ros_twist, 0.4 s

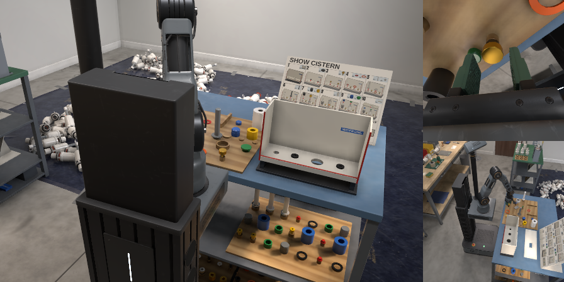R 338 161 61, 0 -1 -100, -61 -79 1, 44. Base. Camera -730 -365 701, 83 29 -48, 35 -94 3

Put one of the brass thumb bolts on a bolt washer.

twist: {linear: {x: 0.001, y: 0.001, z: -0.018}, angular: {x: 0.00, y: 0.00, z: 0.00}}
gripper: {position: 0.016}
cmd_vel: {linear: {x: 0.000, y: 0.000}, angular: {z: 0.000}}
